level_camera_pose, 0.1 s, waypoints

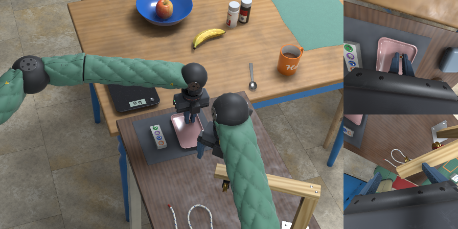R 170 1234 881, 0 100 0, 89 0 -45, 110. L 108 1499 1247, 0 100 0, 95 0 31, 10. Camera 1518, 2 76 65, 100 -3 0
R543808470500600500589500455110 L527875562500600500595500531010

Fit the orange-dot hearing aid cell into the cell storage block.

L525871560500600500595500531007
